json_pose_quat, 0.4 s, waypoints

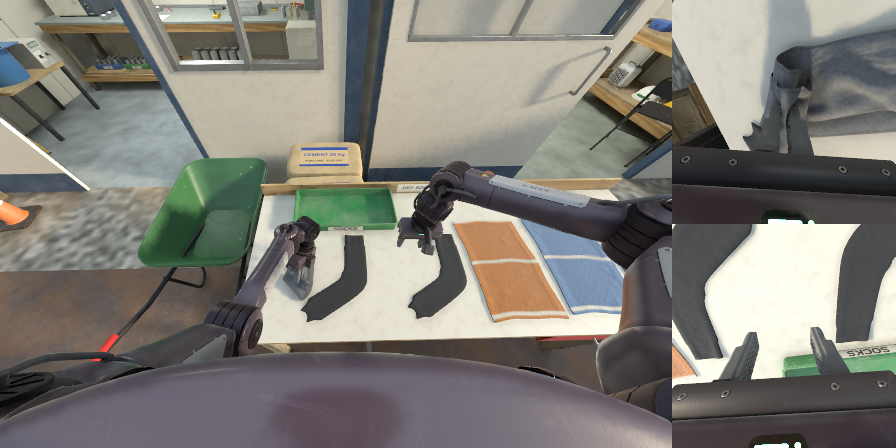R 493 -238 1018, 9 0 -100, 4 100 0, 55. L 438 135 870, -43 22 -88, 77 -42 -48, 7. Base. Head 0 54. Camera 129 -2 1637, 58 0 -81, 0 -100 0
{"right": {"position": [0.493, -0.238, 1.018], "rotation": [0.043, 0.018, 0.999, 0.001], "gripper": 0.055}, "left": {"position": [0.438, 0.135, 0.870], "rotation": [0.210, -0.834, -0.494, 0.131], "gripper": 0.007}, "base": [0.000, 0.000, 0.000], "head": [-0.001, 0.949]}

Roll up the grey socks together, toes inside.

{"right": {"position": [0.494, -0.238, 1.018]}, "left": {"position": [0.455, 0.131, 0.857], "rotation": [0.254, -0.794, -0.526, 0.169], "gripper": 0.008}}
